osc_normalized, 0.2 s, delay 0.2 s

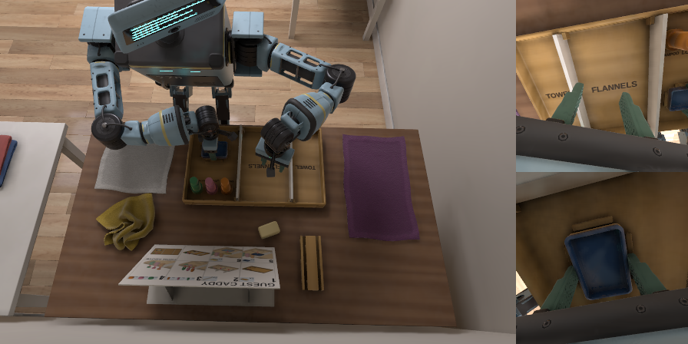R 339 118 30, 0 0 -100, 100 1 0, 69. L 464 340 163, -1 0 -100, -38 -93 0, 52. Base. Camera 915 289 1157, -39 0 -92, -2 100 1

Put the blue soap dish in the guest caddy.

[0.001, 0.001, 0.006, -0.001, 0.005, 0.000, -0.59, 0.000, 0.000, 0.000, 0.000, 0.000, 0.000, 0.06, 0.000, 0.000, 0.000]
